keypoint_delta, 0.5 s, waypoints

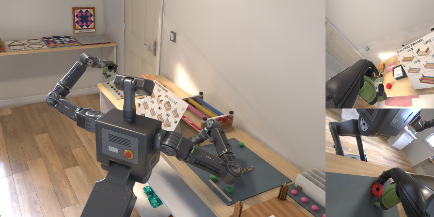R 217 1036 1518, 0 100 0, -100 0 1, 39, tips 15 19 124, 24 73 125, 7 73 125, -10 40 62, -21 39 56. L -271 721 1904, 27 91 32, -58 42 -70, 16, tips 17 -26 107, 17 -69 108, 6 -44 74, -10 -40 66, -22 -39 60. Base. Camera 1857, 3 44 90, 100 -6 0

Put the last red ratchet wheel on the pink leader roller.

R502479501483500498512499499t502520496i499489498m500490497r500501496l500501497 L500500500497502497502498503t500500500i500500500m500500500r500501500l501500500 B500500500
